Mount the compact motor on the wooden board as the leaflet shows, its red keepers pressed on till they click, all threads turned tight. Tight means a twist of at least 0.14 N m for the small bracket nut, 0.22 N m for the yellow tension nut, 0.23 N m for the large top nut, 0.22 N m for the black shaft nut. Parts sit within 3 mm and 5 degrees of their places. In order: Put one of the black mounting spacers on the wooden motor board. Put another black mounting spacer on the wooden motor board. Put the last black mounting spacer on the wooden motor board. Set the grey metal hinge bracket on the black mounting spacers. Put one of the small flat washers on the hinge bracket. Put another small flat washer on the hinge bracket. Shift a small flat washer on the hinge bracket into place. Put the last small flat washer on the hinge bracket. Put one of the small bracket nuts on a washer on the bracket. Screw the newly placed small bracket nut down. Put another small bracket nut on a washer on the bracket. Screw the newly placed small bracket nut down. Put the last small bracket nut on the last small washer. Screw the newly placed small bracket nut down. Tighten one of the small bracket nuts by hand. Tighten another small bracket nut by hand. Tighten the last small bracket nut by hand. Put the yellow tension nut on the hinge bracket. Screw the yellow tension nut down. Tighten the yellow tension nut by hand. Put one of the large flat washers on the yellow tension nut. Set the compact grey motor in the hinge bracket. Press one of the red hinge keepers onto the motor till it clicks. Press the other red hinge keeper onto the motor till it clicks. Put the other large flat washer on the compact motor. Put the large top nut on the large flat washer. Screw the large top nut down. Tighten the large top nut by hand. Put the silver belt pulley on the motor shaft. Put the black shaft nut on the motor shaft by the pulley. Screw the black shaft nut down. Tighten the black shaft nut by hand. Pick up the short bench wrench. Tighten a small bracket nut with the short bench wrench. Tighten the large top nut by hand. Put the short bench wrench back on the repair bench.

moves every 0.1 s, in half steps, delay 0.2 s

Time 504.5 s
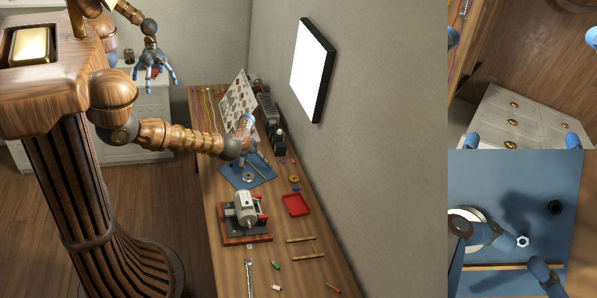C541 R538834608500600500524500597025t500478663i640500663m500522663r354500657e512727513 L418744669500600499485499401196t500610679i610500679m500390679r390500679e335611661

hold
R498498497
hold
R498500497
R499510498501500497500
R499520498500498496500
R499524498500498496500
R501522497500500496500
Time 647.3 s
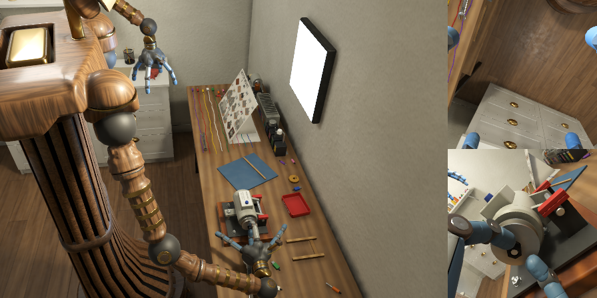C541 R543817491484499599500600501021t500479663i646500657m500520662r356500660e463768427 L419744669500600499485499401196t500610679i610500679m500390679r390500679e336611662

R440486490t500500499
R441516491t500499500
R477534500m496493497e506498499
R526540505m498497499e566470470
R555516506m499499500r497500497e582464469
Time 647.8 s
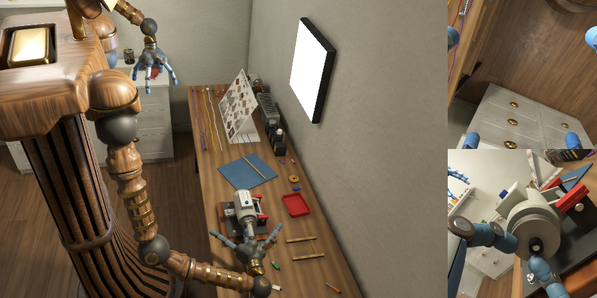C541 R534817490485500599500600501022t500480662i646500657m500521663r356500660e451773429 L418744669500600500485500401196t500610679i610500679m500390679r390500679e335611661

R561482505e558474484
R524466502t500506497e504496491
R474458495
R444478489r496500496
R437510489
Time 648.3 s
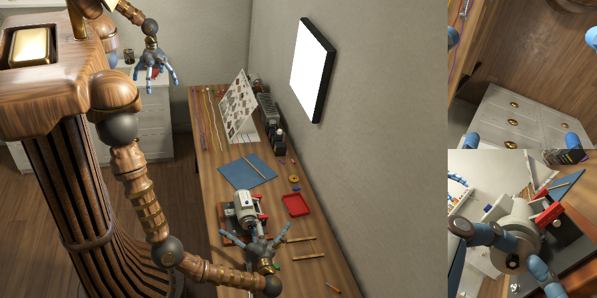C541 R541814491484500599500600500022t500480663i646500657m501521663r357500660e457769424 L420744669500600500485499401196t500610679i610500679m500390679r390500679e336611662

R463532497m496494497e491502501
R514540503m497495497e554474477
R548526506m499499499e585460467
R560492506m499500500e573466477
R542472503e528482485
